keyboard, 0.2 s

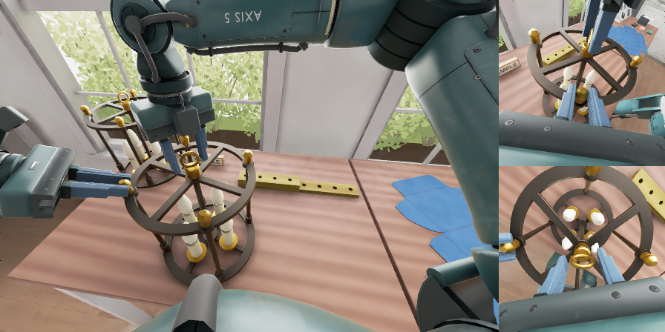R -115 223 274, 0 100 0, 75 0 66, 48. L -230 243 228, 80 50 34, 39 1 -92, 20. Base. Camera 515, 0 66 75, 100 0 0

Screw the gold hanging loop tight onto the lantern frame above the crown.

R> d1 s1 q23 L> x4
